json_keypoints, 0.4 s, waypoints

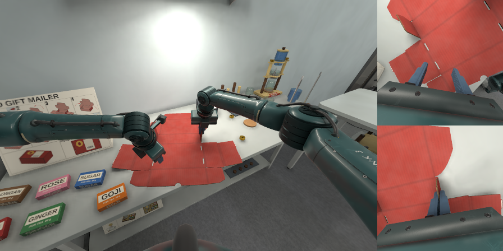R 633 -73 52, 21 4 -98, 3 -100 -3, 2. L 472 122 76, 39 0 -92, -64 -72 -27, 60. Base. Camera 116 -2 475, 80 -1 -60, -2 -100 0
{"right": {"points": [608.4, -77.5, 169.7, 633.2, -62.1, 52.8, 633.8, -84.2, 52.1]}, "left": {"points": [424.9, 121.5, 186.6, 446.0, 93.0, 65.2, 497.3, 150.2, 87.0]}, "base": [0.0, 0.0, 0.000]}

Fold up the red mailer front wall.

{"right": {"points": [607.9, -77.7, 169.4, 632.6, -62.2, 52.6, 633.3, -82.2, 51.8]}, "left": {"points": [317.9, 101.5, 152.1, 373.6, 99.7, 38.6, 429.1, 116.1, 93.6]}, "base": [0.1, 0.3, 0.000]}
